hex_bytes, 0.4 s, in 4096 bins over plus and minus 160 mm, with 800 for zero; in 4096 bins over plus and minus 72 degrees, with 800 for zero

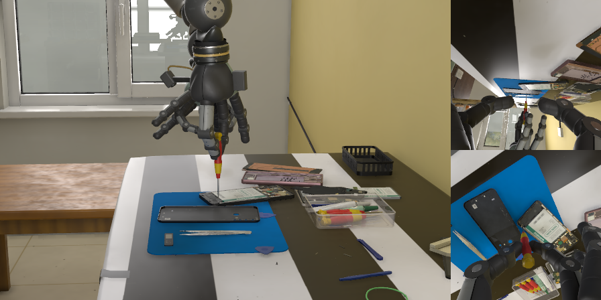R -13 246 1095, 6 100 7, 35 -8 93, 5, tips 0 -12 144, 23 78 145, 0 11 146, -23 78 145. L -36 266 1324, 4 70 -71, 100 0 6, 29, tips 0 25 129, 23 -102 129, 0 -22 131, -23 -103 129. Base. Camera 1051, 0 22 97, 100 0 0

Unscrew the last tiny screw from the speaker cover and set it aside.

80080D7FA8117C2A6CFFF800800800800800800800800800800800800800800800800800800C4A800800800800800800800800800800800800800800800
